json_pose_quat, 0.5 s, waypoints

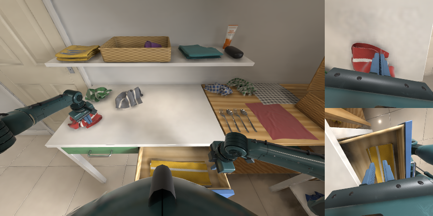R 322 -230 857, 9 3 -100, -100 0 -9, 22. L 575 449 862, 11 11 -99, -87 50 -4, 2. Base. Head 0 43. Camera 113 0 1403, 73 0 -68, 0 -100 0
{"right": {"position": [0.322, -0.230, 0.857], "rotation": [0.042, -0.708, 0.705, -0.019], "gripper": 0.022}, "left": {"position": [0.575, 0.449, 0.862], "rotation": [0.077, -0.500, 0.862, 0.019], "gripper": 0.002}, "base": [0.000, 0.000, 0.000], "head": [0.000, 0.750]}

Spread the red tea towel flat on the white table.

{"right": {"position": [0.343, -0.241, 0.907], "rotation": [0.098, -0.705, 0.702, 0.035], "gripper": 0.026}, "left": {"position": [0.564, 0.409, 0.949], "rotation": [0.053, -0.468, 0.881, -0.043], "gripper": 0.000}, "head": [0.002, 0.748]}
